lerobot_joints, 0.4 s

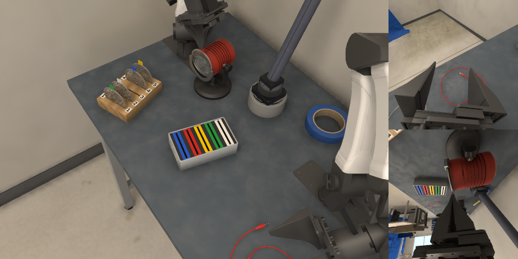R joints 58 -34 118 73 71 -36, 127 -138 993, -7 49 -87, -99 -14 0, 0. L joints -56 -30 159 27 27 93, 293 337 944, 84 -36 -41, -51 -79 -35, 75. Camera 539 419 1563, -35 -49 -80, -82 57 1
{"right_j1.pos": 57.8, "right_j2.pos": -34.0, "right_j3.pos": 117.6, "right_j4.pos": 73.1, "right_j5.pos": 71.5, "right_j6.pos": -36.4, "right_grip.pos": 0, "left_j1.pos": -55.7, "left_j2.pos": -29.8, "left_j3.pos": 159.2, "left_j4.pos": 27.4, "left_j5.pos": 26.6, "left_j6.pos": 92.9, "left_grip.pos": 100}

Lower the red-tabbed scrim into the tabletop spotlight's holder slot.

{"right_j1.pos": 57.6, "right_j2.pos": -34.9, "right_j3.pos": 121.2, "right_j4.pos": 70.4, "right_j5.pos": 71.4, "right_j6.pos": -36.5, "right_grip.pos": 0, "left_j1.pos": -55.7, "left_j2.pos": -29.8, "left_j3.pos": 159.2, "left_j4.pos": 27.4, "left_j5.pos": 26.6, "left_j6.pos": 92.9, "left_grip.pos": 100}
